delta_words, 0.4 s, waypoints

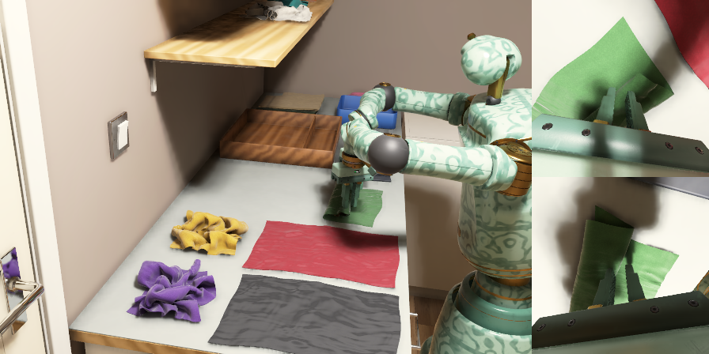R 298 708 1611, -1 100 1, 95 1 32, 18. L 261 708 1484, -1 100 -1, -94 -1 -34, 18. Base. Camera 740, 1 39 92, 100 -3 0

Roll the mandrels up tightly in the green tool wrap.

R down 1 tipaway 0 L down 1 tipaway 0 B500500500
